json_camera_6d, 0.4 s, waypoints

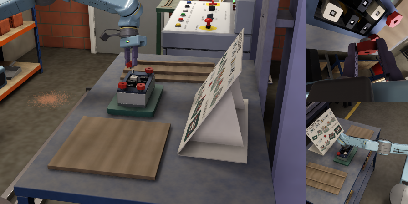R -85 -137 1397, 0 100 -1, 64 0 -77, 29. Base. Camera 615, 0 -90 -43
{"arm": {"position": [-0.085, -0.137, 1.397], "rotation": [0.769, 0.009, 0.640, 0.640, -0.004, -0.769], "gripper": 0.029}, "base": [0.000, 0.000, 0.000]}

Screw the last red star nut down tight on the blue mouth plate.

{"arm": {"position": [-0.087, -0.159, 1.459], "rotation": [0.232, 0.083, 0.969, 0.969, 0.066, -0.238], "gripper": 0.000}, "base": [0.000, 0.000, 0.000]}
